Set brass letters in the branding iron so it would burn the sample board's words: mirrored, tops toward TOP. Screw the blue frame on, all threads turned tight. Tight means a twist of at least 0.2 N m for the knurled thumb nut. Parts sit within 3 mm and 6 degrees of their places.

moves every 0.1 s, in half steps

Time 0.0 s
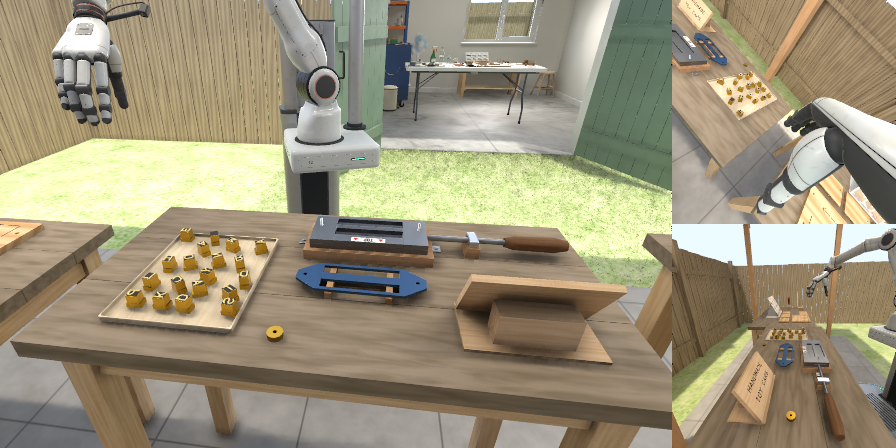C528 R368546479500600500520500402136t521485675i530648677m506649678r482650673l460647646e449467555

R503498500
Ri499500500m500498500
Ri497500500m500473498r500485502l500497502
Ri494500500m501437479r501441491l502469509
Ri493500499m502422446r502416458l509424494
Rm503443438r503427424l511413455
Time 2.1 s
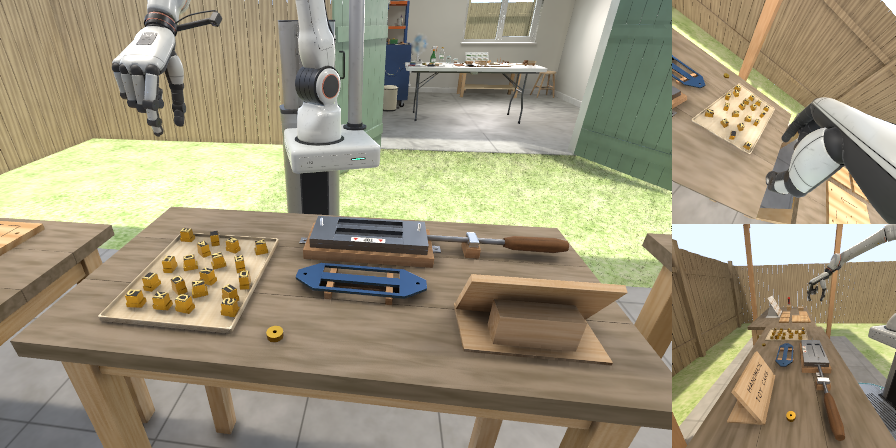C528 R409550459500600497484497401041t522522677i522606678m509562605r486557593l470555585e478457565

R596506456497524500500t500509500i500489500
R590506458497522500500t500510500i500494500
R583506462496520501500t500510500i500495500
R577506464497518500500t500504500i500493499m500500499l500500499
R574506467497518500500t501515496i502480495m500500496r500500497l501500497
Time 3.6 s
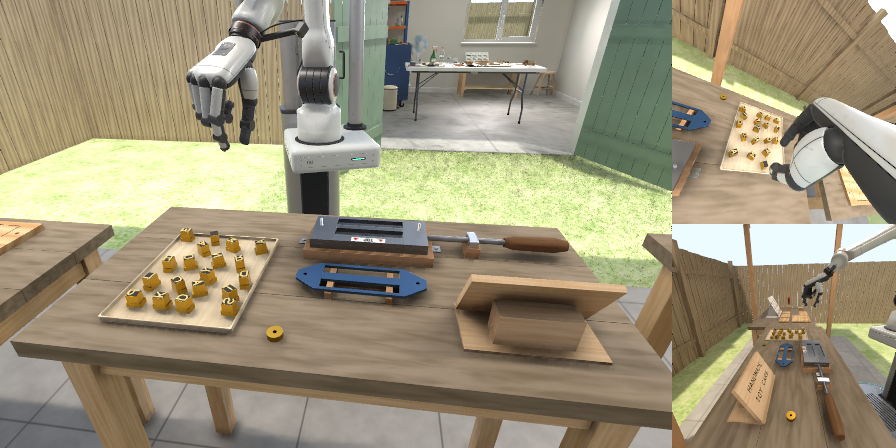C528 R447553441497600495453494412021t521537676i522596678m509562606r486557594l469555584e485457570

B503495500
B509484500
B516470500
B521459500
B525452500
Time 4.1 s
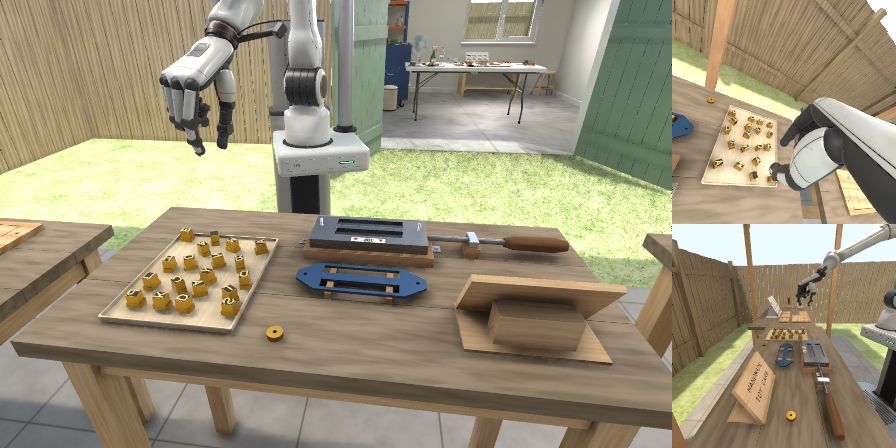C528 R435553431497600495453494412021t521537676i522596678m509562606r486557594l469555584e475457562

B527448500
B528448500
B525454500
B520463500
B514473500
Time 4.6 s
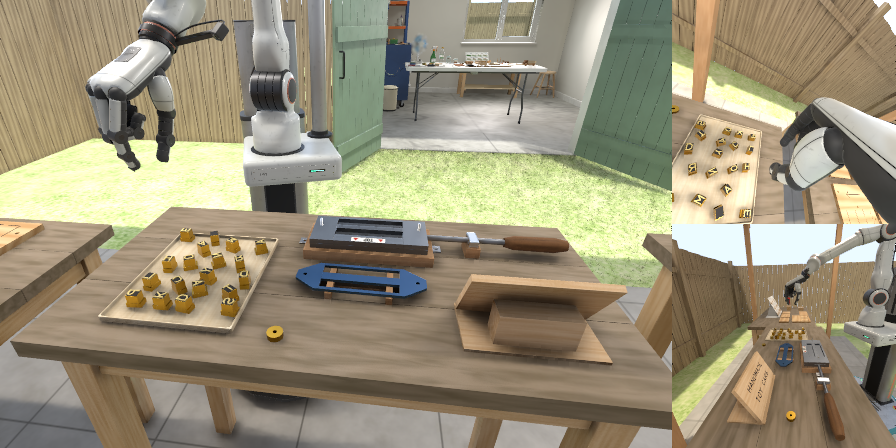C528 R414554413498600495453495412021t521537676i522596678m509562606r486557594l469555584e453457544

B508485500
hold
hold
hold
hold
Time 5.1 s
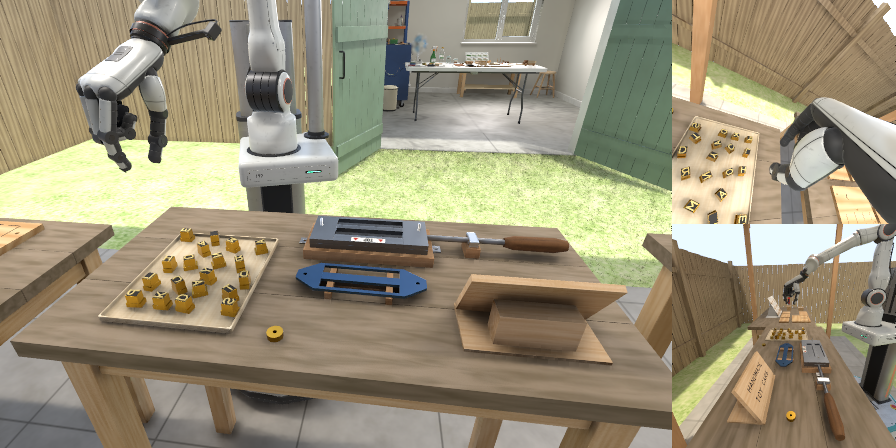C528 R412553412497600495453494412021t521537676i522596678m509562606r486557594l469555584e450457541

hold
R500502500
R501514502e500514500
R501528502e501532502
R500542503e500542500
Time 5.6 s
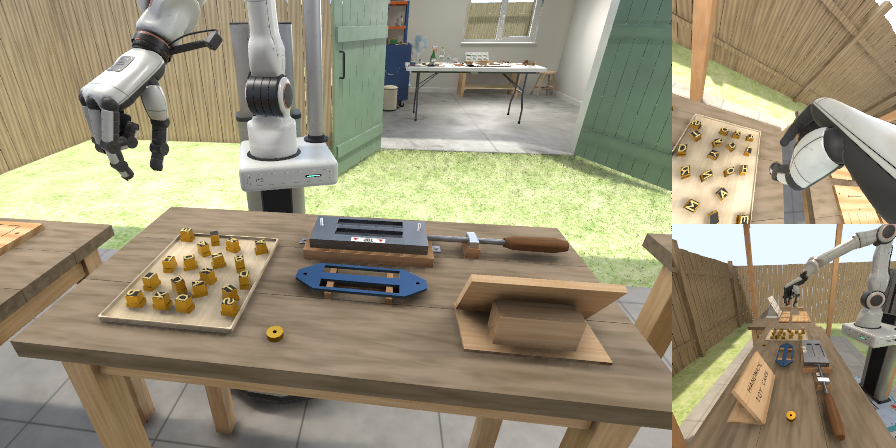C528 R412558412497600495453494412021t521537676i522596678m509562606r486557594l469555584e450460541

R498548501e500542497
R498548501e499542496
R500544500e499542498
R501540502e500542500
R501540502e500542500
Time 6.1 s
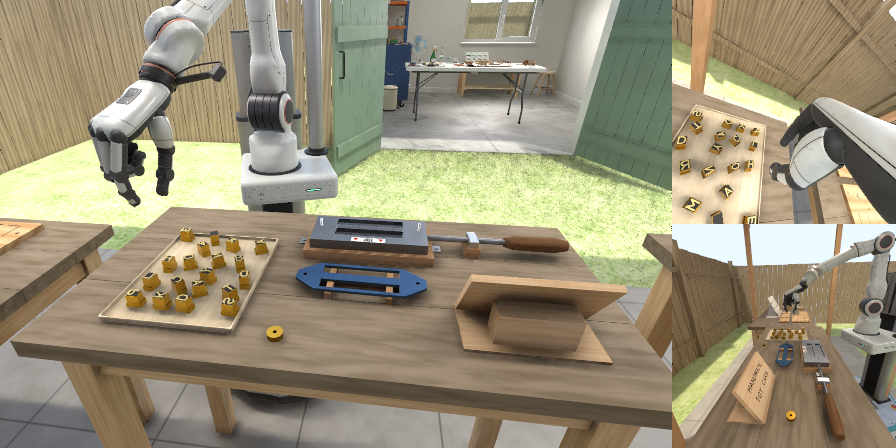C528 R412571412497600495453494412021t521537676i522596678m509562606r486557594l469555584e450471541

R498538501e500542500
R498540501e500542500
R500540500e500540500
R501540502e500540500
R501538502e501540502
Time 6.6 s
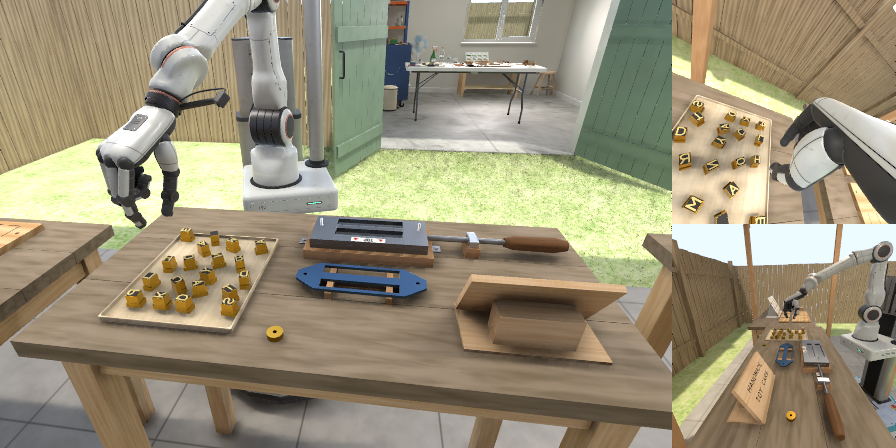C528 R412582412497600495453494412021t521537676i522596678m509562606r486557594l469555584e450482541

R500530503e501542504
R500516500e501532504
R500504500
hold
hold
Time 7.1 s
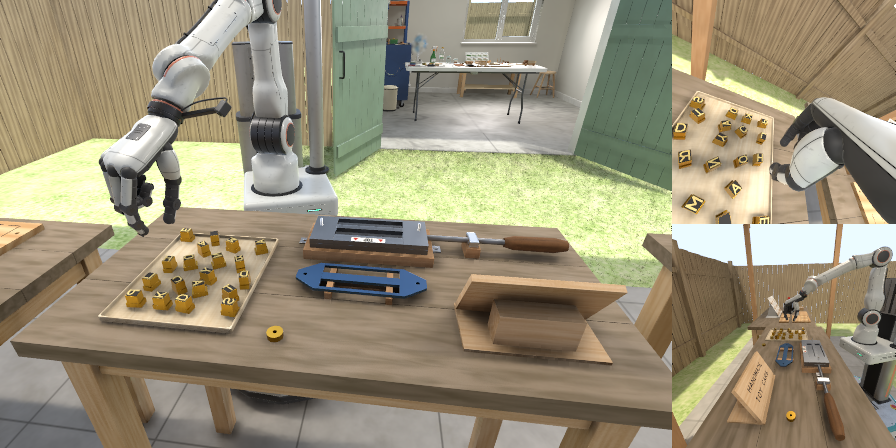C528 R412585412497600495453494412021t521537676i522596678m509562606r486557594l469555584e450489541

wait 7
R500498503
hold
hold
hold
R501500504500492500500
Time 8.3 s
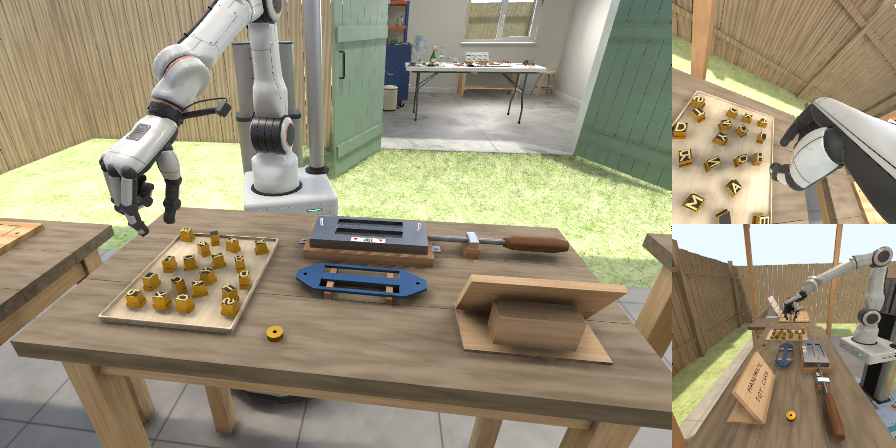C528 R412585412497600495453494412021t521537676i522596678m509562606r486557594l469555584e450489542

R502502509500484500500
R500502513500476500500
R500502516500472500500
R499502517500468500500
R501504517499468498500
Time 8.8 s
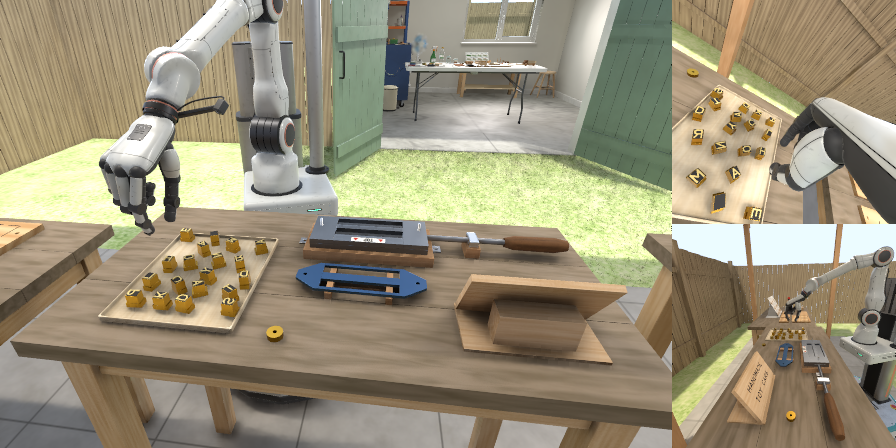C528 R412586415498600495474494404021t521537676i522596678m509562606r486557594l469555584e450489544

R501504517500466497500
R500504516502466499500
R500504516500466500500
R500504518499460498500
R501504523500454497500
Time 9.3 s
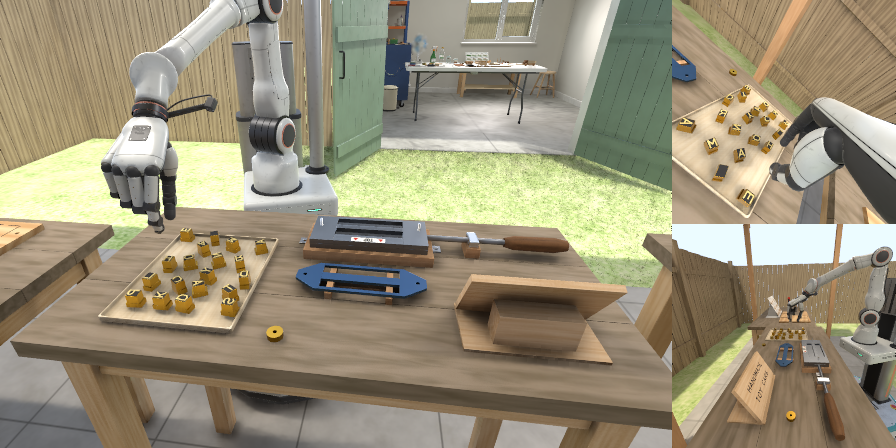C528 R413587420500600494507494400021t521537676i522596678m509562606r486557594l469555584e450489542

R501504523502450499500
R502508527502442499500
R500508531500434497500
R500510534502430499500
R501510533502428499500
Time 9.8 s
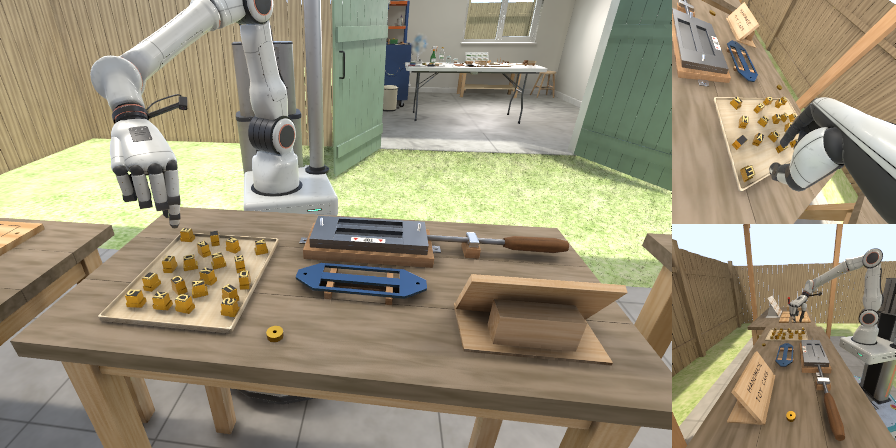C528 R413589427502600494559494420021t521537676i522596678m509562606r486557594l469555584e443490533

R501510533503430497500
R501510533504432499500
R500510531504436499500
R500510528506442498500
R501512523507452499500
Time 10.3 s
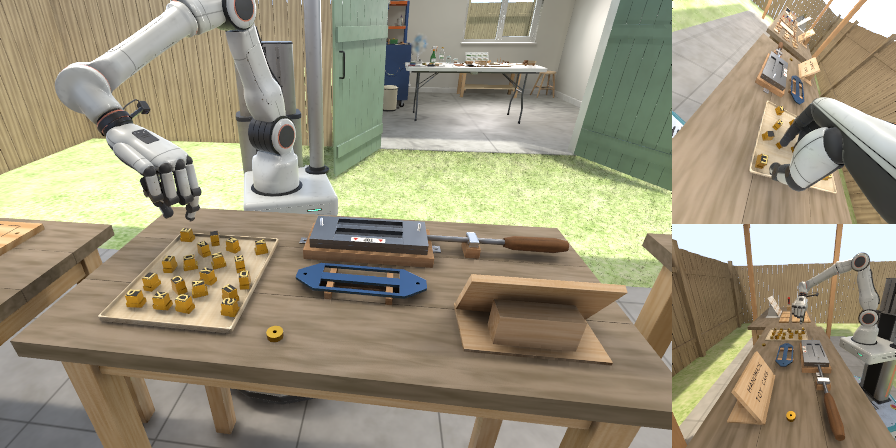C528 R414591435506600496595494469021t521537676i522596678m509562606r486557594l469555584e434493521

R500514518506462500500
R500516513503476500500
R501518507
R501512504
R500504503503500500500
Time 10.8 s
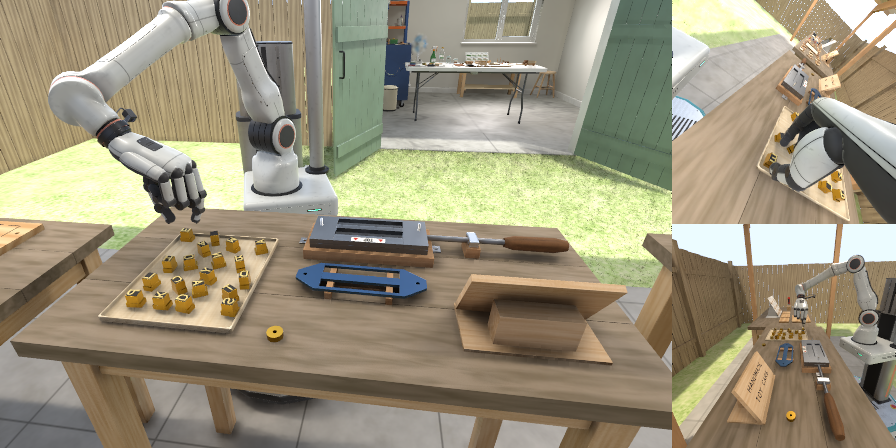C528 R414595438506600498599494487021t521537676i522596678m509562606r486557594l469555584e432495517

hold
hold
hold
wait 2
R503510500500498500500t500505500i500495500
R503520497500496500500
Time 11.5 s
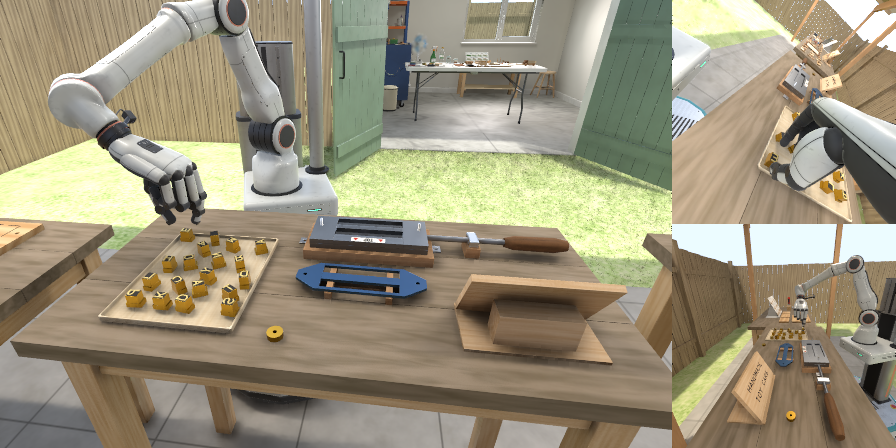C528 R414597437506600499599494488018t521539676i522594678m509561605r486557594l469555584e431495516

R502530499500496500500
R500530500t500503499i500496499m500500499r500500499
R501526502t500501500i500499500m499500500r500500501
R500518500t500502499i501497499m499500499r500500499
R501508502t500499501i500500501m499501501r500500501
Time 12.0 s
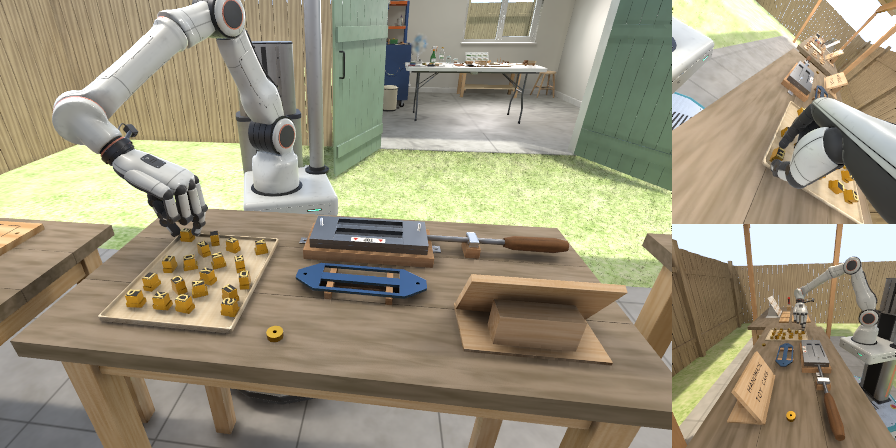C528 R414604437506600500599494489011t522543676i523590678m508561605r486557593l469555584e429497513

R501502502t500503500i501496500
Rt500502501
Rt500504500i501494500
Rt500505500i500496500
Rt500506500i500495500
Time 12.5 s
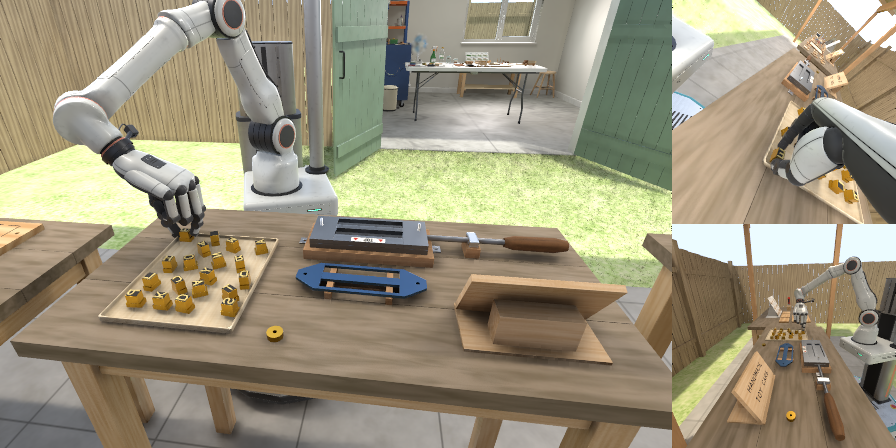C528 R414604437506600499599494489008t522544677i523585678m508562606r486557594l469555584e429497513

Ri500499500
Rt500504499i500496499m500500499r500500499
Rt501509497i501492497m500500496r500500496l501501497
Rt501513495i501487495m501499495l501501496
Rt501514496i501488496m501500495r500500496
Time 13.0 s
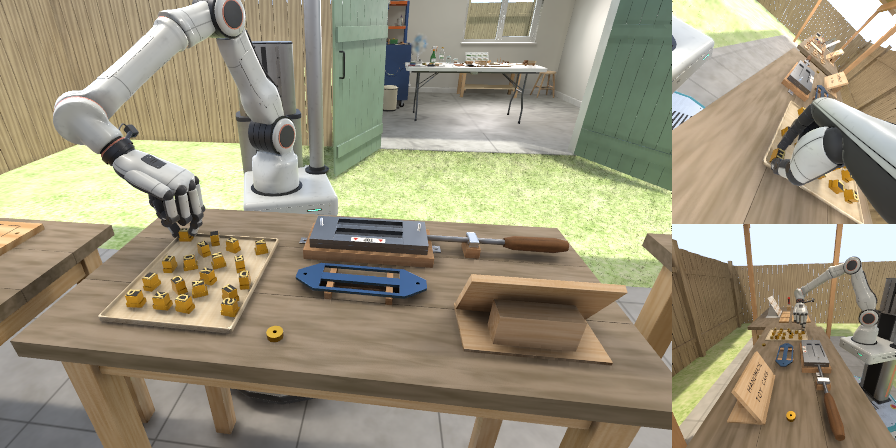C528 R414604437506600499599494489006t522545677i523582677m508562602r486557591l470556581e429497513

R501498502t501515496m501500496r500500496l501501496
R501488502m500500496r500500496
R501472502t501514496m500500496r500501496l501501497
R503448500m500500496r500501496l500501497
R514432498500504500500m500500496r500501496l500501497
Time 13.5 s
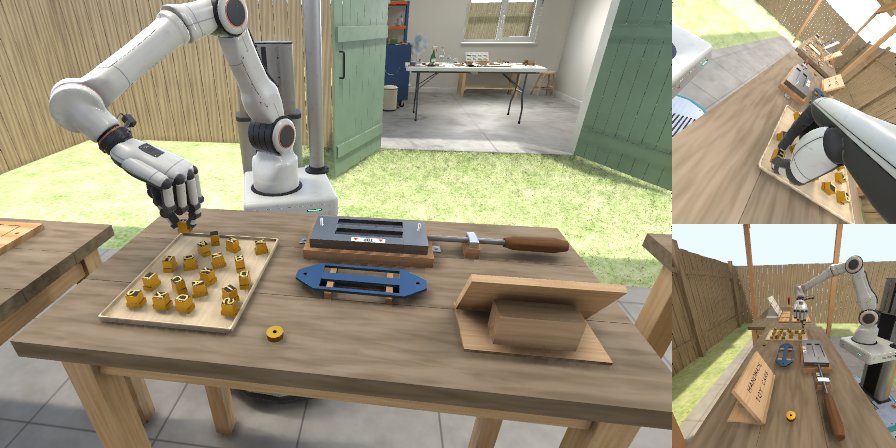C528 R414596437506600499599494489006t521546677i523583678m509563596r486558585l470558576e431496515

R549442496501518502500m500500496r500501496l500501497
R586460493501532502500m500500496r499501496l500501497
R610476491500542503500m500500496r499501497
R617484490500546503500
R622486489500546503500m500501497r500502499
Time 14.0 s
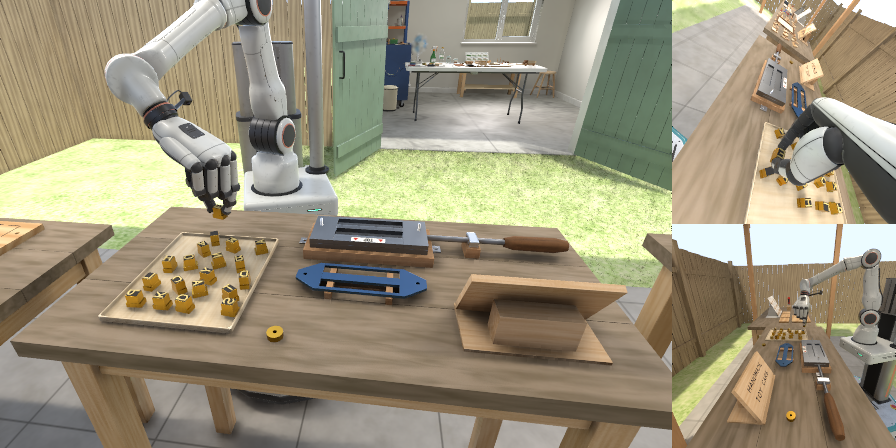C528 R439588434502600500590498456006t521546677i523583678m509563590r486559580l469559573e444490531

R622486489498546501500
R617486490497546500500
R614488490497546500500
R602490491497540500500
R594490491497536500500
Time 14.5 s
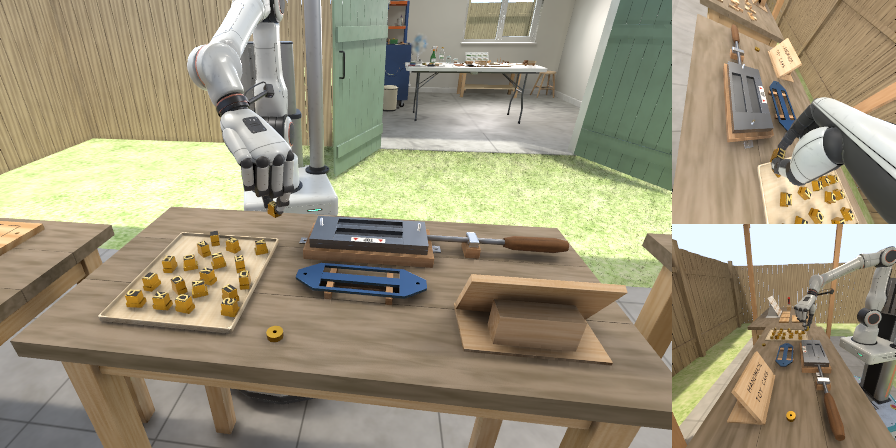C528 R469585431500600501566501425006t521546676i523583678m509564589r486560580l469559573e451489549

R584492492497532500500
R577496493498530501500
R573498494500528500500
R570498493499528498500
R569498492499528498500
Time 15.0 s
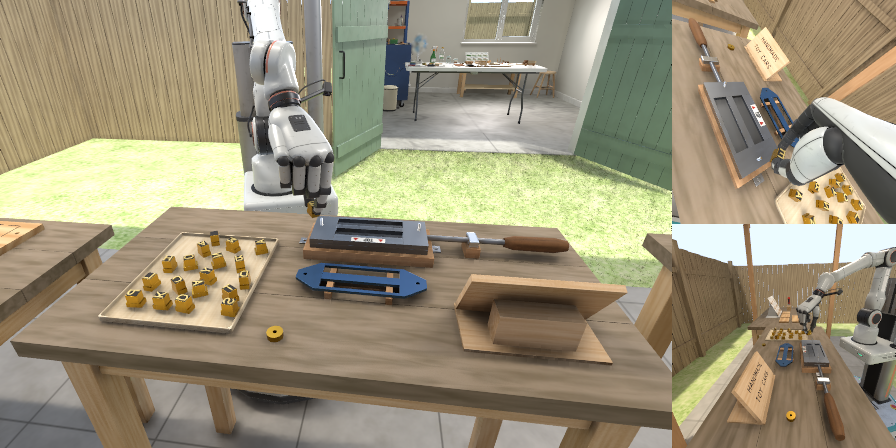C528 R489585429499600502542502409006t521546676i523583678m509564589r486560580l469559573e449489553

R567498493499526498500
R569498492500524500500
R570496491500526500500
R573496491500530500500
R579498491500532500500
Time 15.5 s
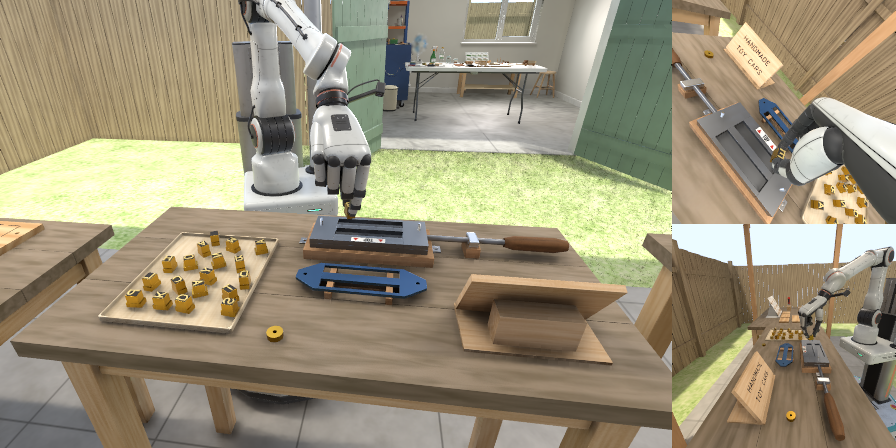C528 R509584427499600503518503402006t521546676i523583678m509564589r486560580l469559573e450489545

R582500492502532499500
R589500491502534499500
R586502491502534499500
R572508492502528499500
R547512494500518500500
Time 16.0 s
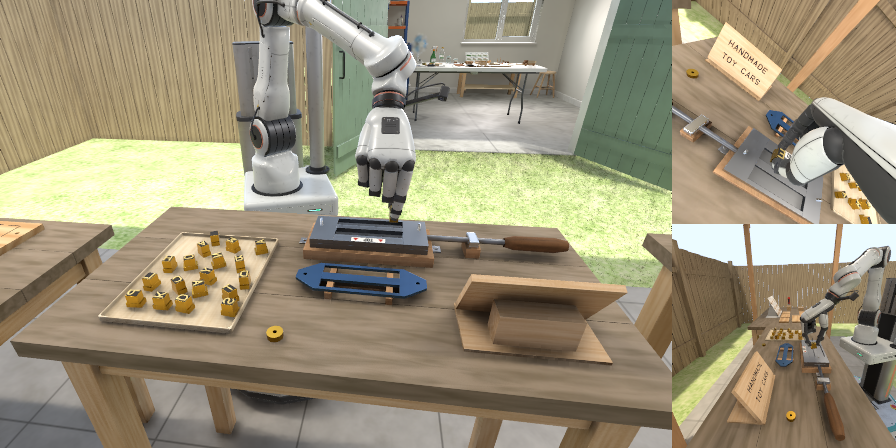C528 R531586425500600505489505401006t521546676i523583678m509564589r486560580l469559573e462490531

R522514498499508498500
R504514502
hold
hold
hold
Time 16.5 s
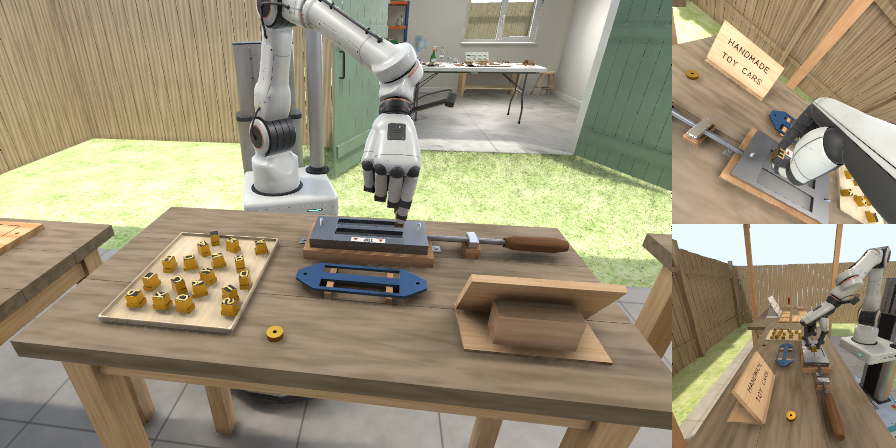C528 R533588425501600504487504401006t521546676i523583678m509564589r486560580l469559573e464491529

hold
hold
hold
R496498501
R496496501
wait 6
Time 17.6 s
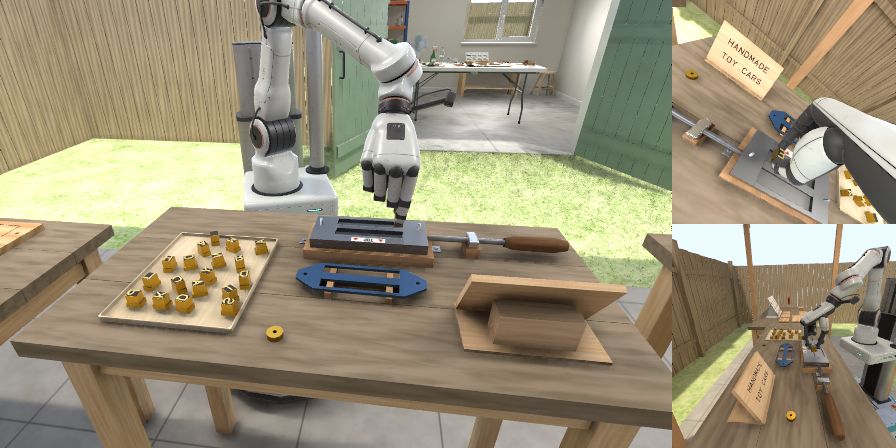C528 R532588425501600504487504401006t521546676i523583678m509564589r486560580l469559573e464491529

R496498495501502502500
R495502491503504500500
R498518494503504500500
R500530500
R500526503
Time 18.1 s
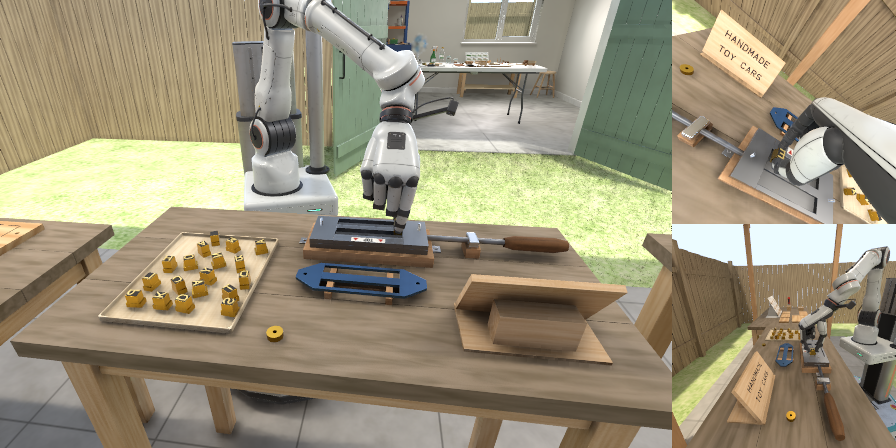C528 R532593423500600506485506401006t521546676i523583678m509564589r486560580l469559573e466492526

R498510501
R497502497
R496500495497500500500
R497502500493500501500
R500502506488500502500
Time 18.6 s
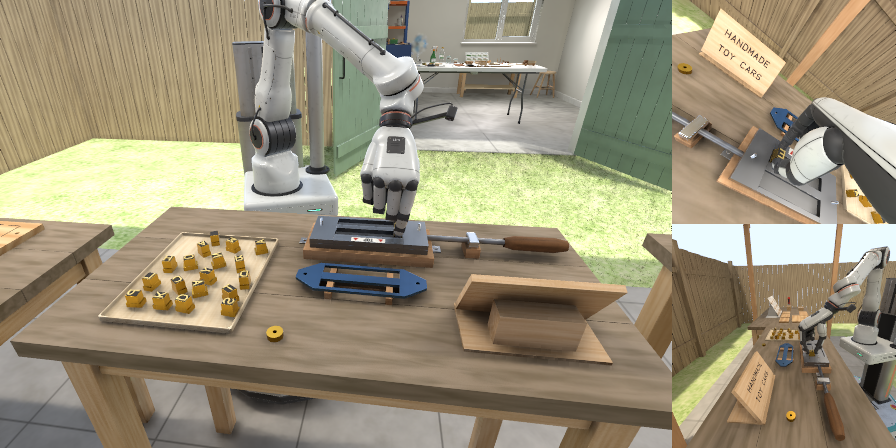C528 R532595423500600503485503401006t521546676i523583678m509564589r486560580l469559573e467492526

R501504507486500502500
R502504506486500502500
hold
hold
hold
Rt501510497i501491497
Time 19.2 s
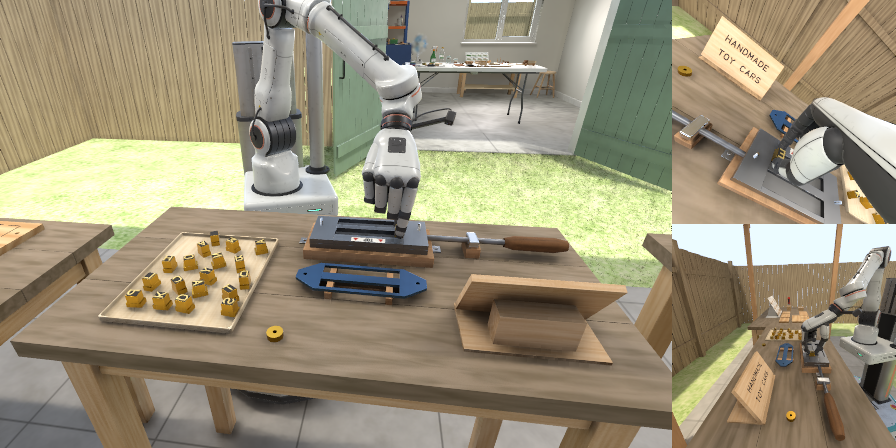C528 R533595423499600495485495401006t521546676i523583678m509564589r486560580l469559573e466492528

R497500503t500503499i500497499
Rt500499500i500501500
Rt500498500i500501500
Rt500497500i500501500
Rt500497500i500501499
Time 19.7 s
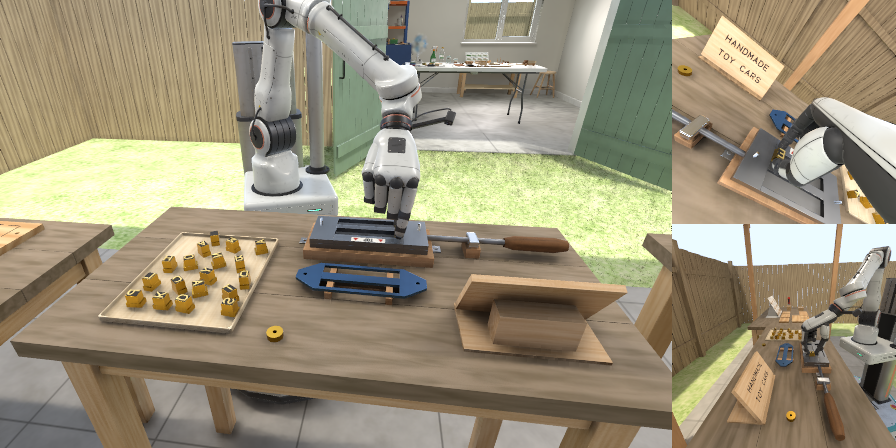C528 R533595423499600495485495401008t521545676i522586678m509564589r486560580l469559573e466491528

Rt500496500i500502499
Rt500496501i500502500
R497498500t500496501
R497488500t500496501
R494476500500502500500t500494500i499504500m500499503r500499502l500499502
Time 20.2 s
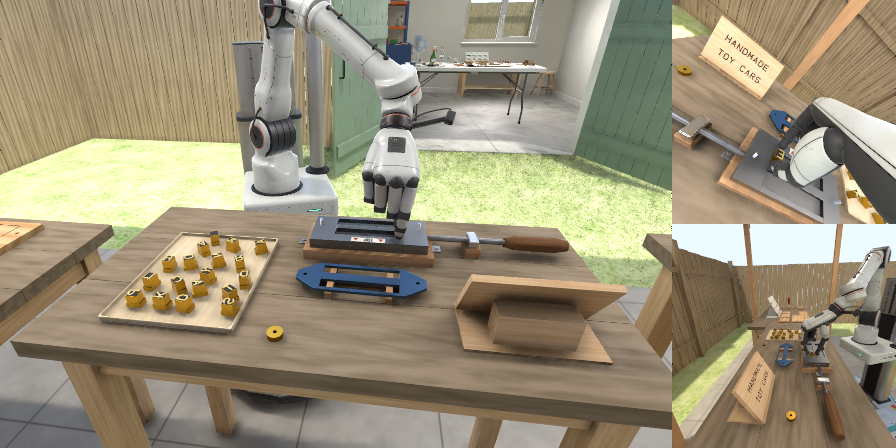C528 R532595423498600495485495401014t521541677i523588678m509564589r486560580l469559573e466491528

R475462492500512500500t500494500i499508500r500498506l500498505
R450462484500524500500t501496500m500498510r500498505l500498504
R423474473500538500500t501499500m500499506r500498510l501498508
R401488466500548500500m500497507r500499507
R389498460500554500500m500498505r500499506l501499506
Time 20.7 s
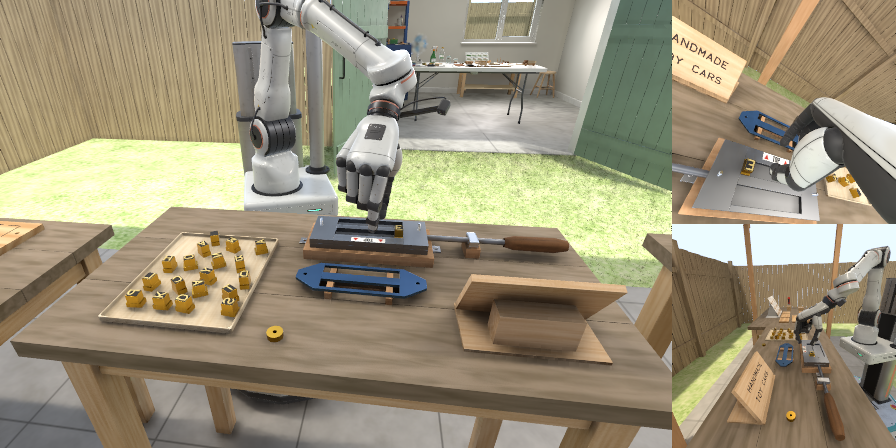C528 R517588418498600496460495409022t521536677i522597678m509561597r486557590l469556581e464491528

R387498459498556501500m500498505r500500503
R389500460500556503500m500500503
R387502462500556503500m499501502
R386500460500558503500m499501502
R389500460500556503500m500501502l500500501
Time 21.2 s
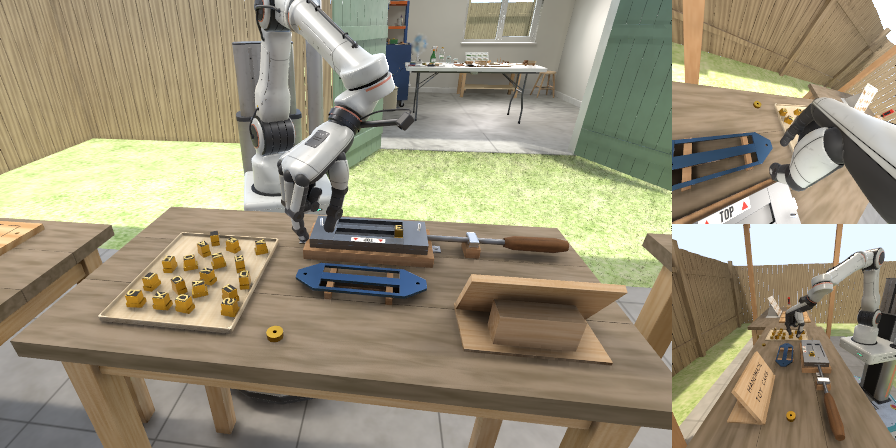C528 R487588407497600497419496441021t521536677i522597678m509560603r486557593l470556584e464493519

R387502459501556504500m500501502
R393502462501554504500m500502502
R401506466500550503500
R416512471498542504500
R439522480500530503500m500501501
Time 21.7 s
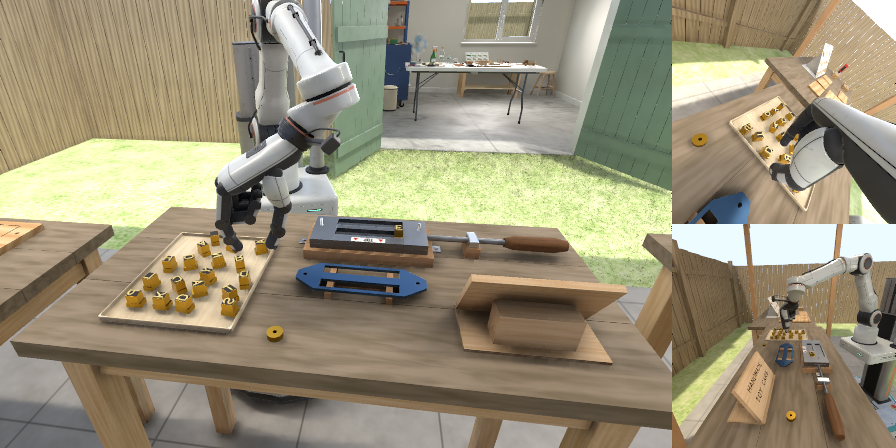C528 R460589397495600500401495485022t521536677i522597678m509561605r486557593l469556585e464500503

R464530488500516503500
R483526496500506503500
R496520501
R500508503498500501500
hold
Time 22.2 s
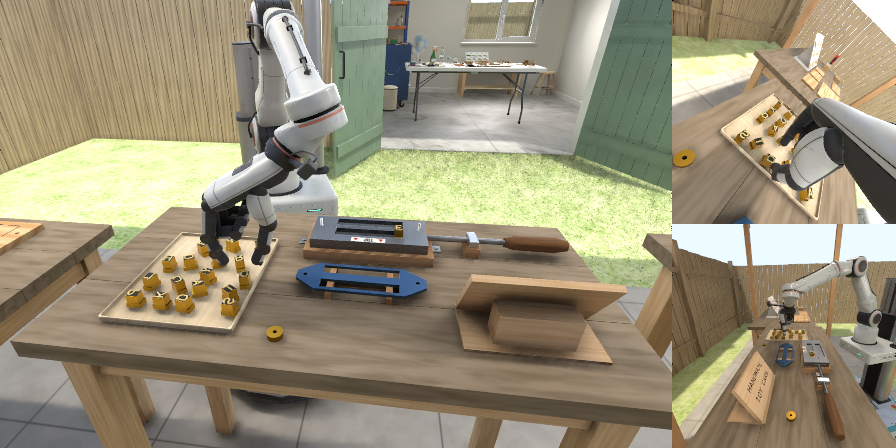C528 R455595395494600500400494492022t521536677i522597678m509562605r486557593l469556585e464502498

hold
hold
hold
R501500502
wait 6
R502508499500496500500t500505500i500495500
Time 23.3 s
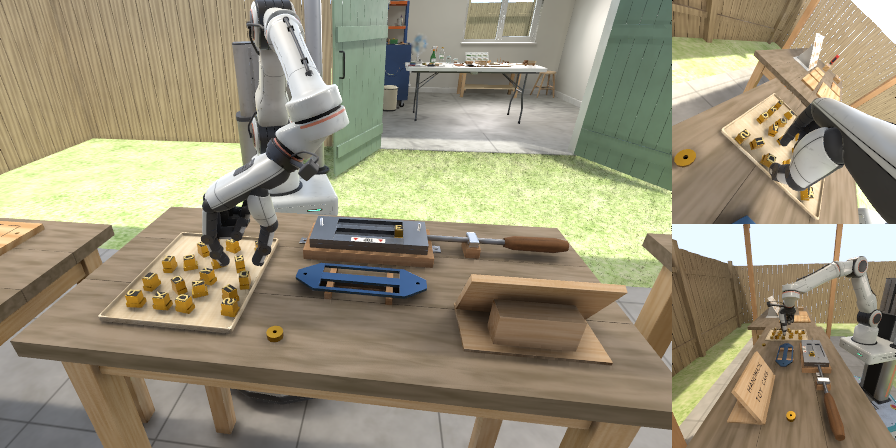C528 R456596395494600500401494492022t521536677i522597678m509562605r486557593l469556585e464502498

R504518499499494498500
R504528499499494498500i500495500
R501530502t500501500i500498500
R500526503t500504499i500495499m500500498r500500499l501500499
R498516501t500501500i500497500m499500500r500500501l501500500
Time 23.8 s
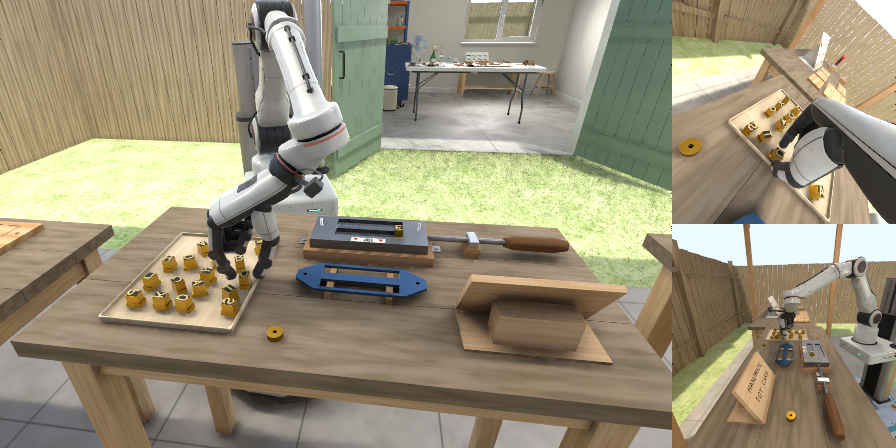C528 R457603395494600500401494489012t522543676i522590678m509562604r486557593l470556584e464503497

R498506501t500504500i500495500
R498502501i500496500m500500501r500500501
Rt500504500i500495500
Rt499504500i500495500
Ri500495500
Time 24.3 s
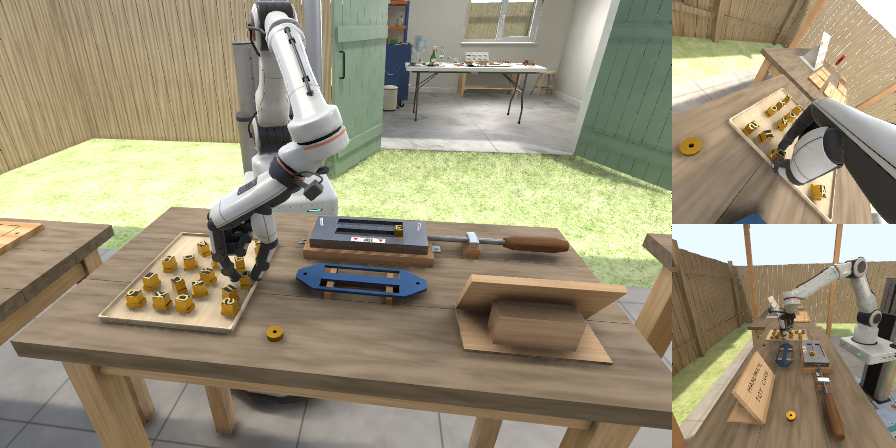C528 R456604395495600499401494489005t521547676i522584678m509562605r486557594l470556585e465503497

Rt500504500i501494500
Rt501502499i501497499r500500499
Rt501507498i501493497m500500497r500501497l500500497
Rt502512496i502489495m500499495r500500496l501500496
R498496501r500500496
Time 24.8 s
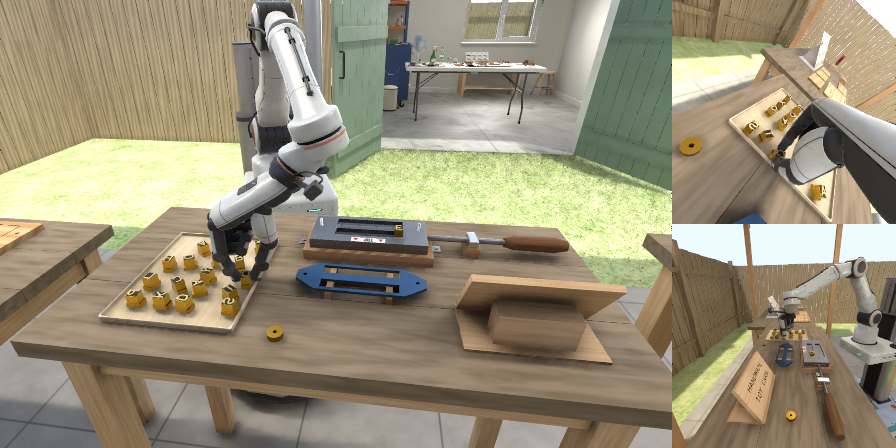C528 R456604395495600499401495489003t522548676i523582678m509562602r486557591l470556582e465503497

R498484501t501512497m500500495r500500496l501501496
R497468503500498500500i501489497m500500495r500500496l501501496
R484454516500488500500r499500496
R469450531500478500500m500500496r499501496l500501497
R450462550500464500500m500500496r499501496l500500497
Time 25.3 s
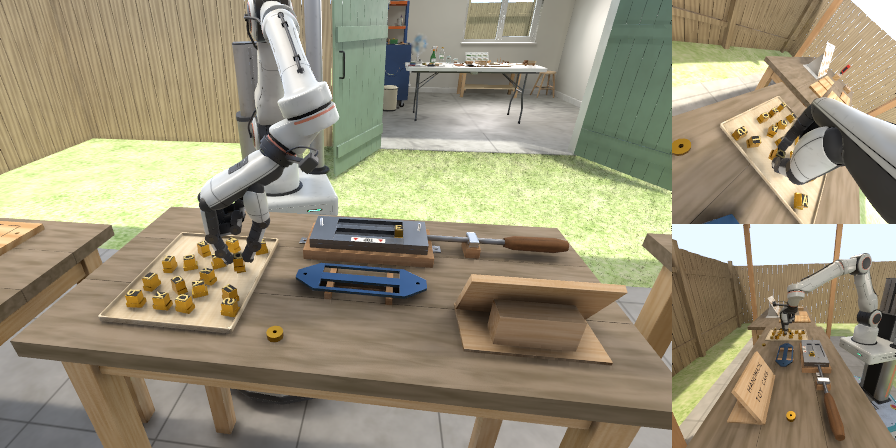C528 R452595399495600499403494476003t521548676i523582678m509562595r486557585l470557577e462498505

R436482561500454500500m500500496r500501496l500501497
R428494570500448500500m500500496r500501496l500501497
R427498574500444500500
R428498576497444500500m500501497r500502498l500501498
R433500569497448500500
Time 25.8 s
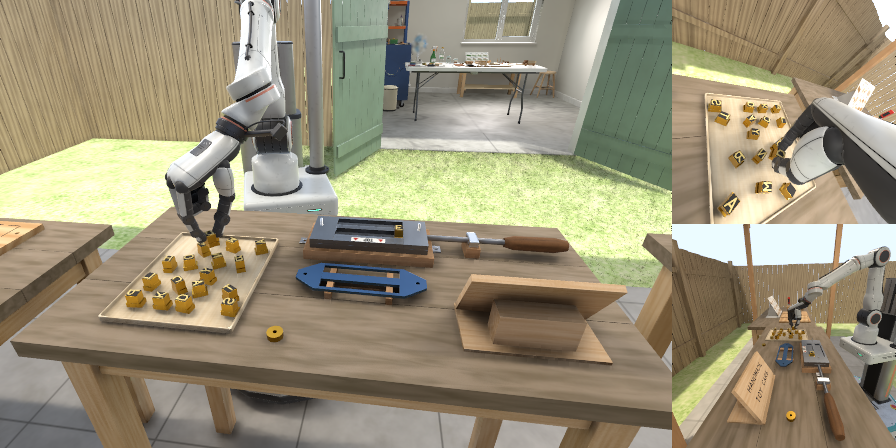C528 R433594417496600496427495432003t521548676i523582678m509563590r486559580l469559573e451489537

R436500564500452500500m500502498r499502499l500501499
R444500555500458500500
R455500546498468501500
R464502535498476501500
R469506529501478502500
